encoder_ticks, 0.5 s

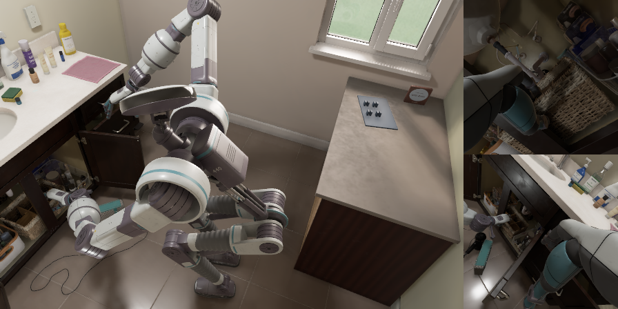R joints 39 134 -23 131 71 -9 50, 618 -424 677, -1 0 -100, 97 24 -1, 119, tips 21 -14 152, 30 130 154, 6 130 155. L joints 89 7 -80 57 146 51 -93, 961 -82 251, 56 16 -82, -83 19 -53, 34, tips 21 -33 153, 29 -91 155, 5 -84 154. Torso joints 107. Base. Camera -102 851 1758, 7 -71 -70, -98 -16 6
2493,3568,1789,3539,2858,1948,2617,119,21,-14,152,30,130,154,6,130,155,3058,2125,1142,2693,3714,2630,992,34,21,-33,153,29,-91,155,5,-84,154,107,0,0,2048

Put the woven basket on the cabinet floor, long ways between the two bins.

2493,3569,1789,3539,2859,1948,2617,119,21,-14,152,30,130,154,6,130,155,3047,2181,1147,2913,3769,2769,890,35,21,-31,153,29,-88,155,6,-85,155,107,0,0,2048
